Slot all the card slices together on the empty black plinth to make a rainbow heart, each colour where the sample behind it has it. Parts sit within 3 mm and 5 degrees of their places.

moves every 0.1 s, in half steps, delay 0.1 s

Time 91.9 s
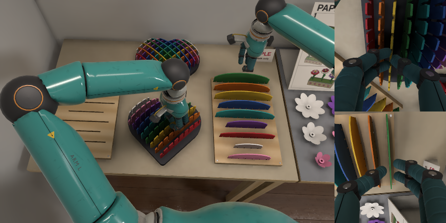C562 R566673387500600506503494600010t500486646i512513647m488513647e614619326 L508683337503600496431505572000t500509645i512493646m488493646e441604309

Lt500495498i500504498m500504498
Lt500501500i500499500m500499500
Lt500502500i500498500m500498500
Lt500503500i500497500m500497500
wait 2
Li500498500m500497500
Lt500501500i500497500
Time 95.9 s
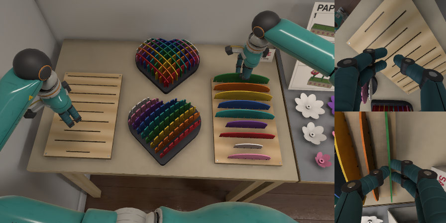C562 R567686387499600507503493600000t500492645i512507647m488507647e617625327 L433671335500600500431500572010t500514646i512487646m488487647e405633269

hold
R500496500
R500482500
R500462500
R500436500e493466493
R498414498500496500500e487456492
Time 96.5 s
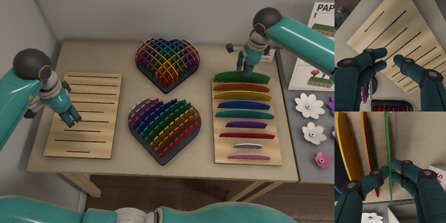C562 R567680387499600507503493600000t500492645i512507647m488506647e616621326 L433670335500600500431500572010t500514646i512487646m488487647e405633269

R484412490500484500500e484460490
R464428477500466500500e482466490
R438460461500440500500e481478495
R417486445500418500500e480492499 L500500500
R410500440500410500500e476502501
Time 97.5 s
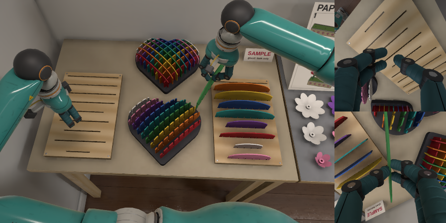C562 R529662362492600502404492527000t500492645i512507647m488506647e599615325 L433671335500600500431500572010t500514646i512487646m488487647e405633269

R410500440498410502500
R411502442500410502500e426508491
R411500442502412502500e423500483
R417500445502418502500
R437500459500436500500
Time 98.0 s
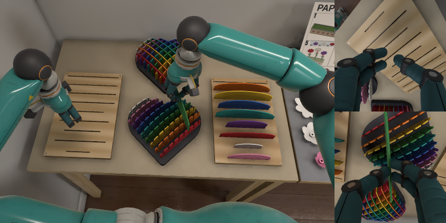C562 R506662347492600496412491453000t500492645i512507647m488506647e578617322 L433671335500600500431500572010t500514646i512487646m488487647e405633269

R460500474500458500500
R480500487500480502500
hold
hold
hold
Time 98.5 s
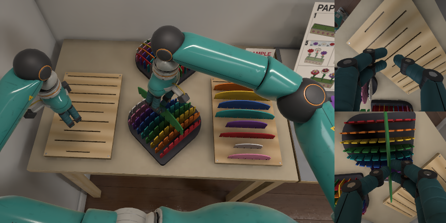C562 R499663342493600494428491431000t500492645i512507647m488506647e572618320 L433671335500600500431500572010t500514646i512487646m488487647e405633269

R500512500
R498524498498500502500
R498528498
R500526500
R500524500
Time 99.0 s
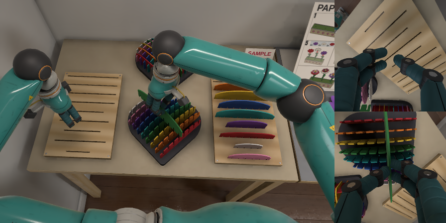C562 R499667342492599494428490431000t500492645i512507647m488506647e573621321 L433671335500600500431500572010t500514646i512487646m488487647e405633269

R500524500
R500524500
R500522500
R500524498e503508504
R500524498e503508504
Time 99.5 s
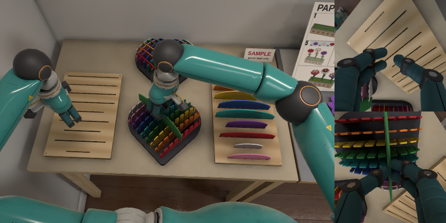C562 R498674342492599494428490431000t500492645i512507647m488506647e574624322 L433671335500600500431500572010t500514646i512487646m488487647e405633268

R500524500e501508504
R500524500
R500512500
R500504500
hold
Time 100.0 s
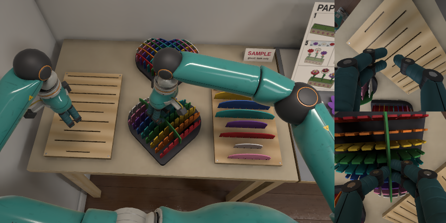C562 R498679341492599494428490431000t500492645i512507647m488506647e575626323 L433671335500600500431500572010t500514646i512487646m488487647e405633268

hold
Rt500510495i500491496m500491496
Rt500501500i500499500m500499500
Rt500499500i500501500m500501500
Rt500498500i500503500m500503500
Rt500497499i500504499m500504499
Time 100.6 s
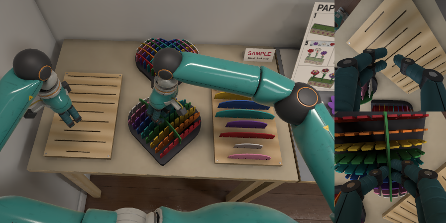C562 R498679341492599494428490431001t500490646i512508647m488508647e574626323 L433671335500600500431500572010t500514646i512487646m488487647e405633268

Rt500497499
Ri500504500m500504500
Rt500498500
hold
Rt500499501
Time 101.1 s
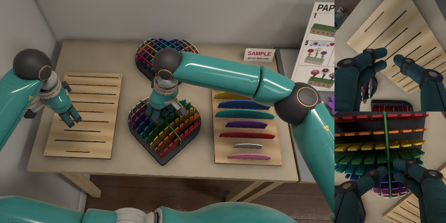C562 R498679341492599494428490431009t500487645i512513647m488513647e574626323 L433671335500600500431500572010t500514646i512487646m488487647e405633268

hold
hold
hold
hold
hold
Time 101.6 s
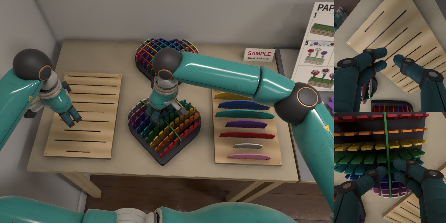C562 R498679341492599494428490431010t500486646i512513647m488513647e574626323 L433671335500600500431500572010t500514646i512487646m488487647e405633268

hold
R506482501
R515466504500506498500
R537470507499536496500
R562484509499568496500
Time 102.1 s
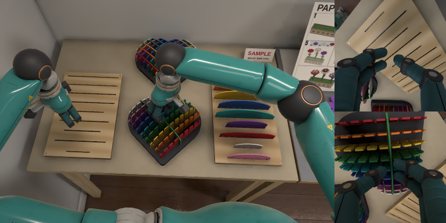C562 R502674342493600494420491440010t500486646i512513647m488513647e578623324 L433671334500600500431500572010t500514646i512487646m488487647e405633268

R578494511499584494500e579476515
R585498512499588492500
R587498512499590494500
R587500512499590496500
R587500514499590496500e578476495
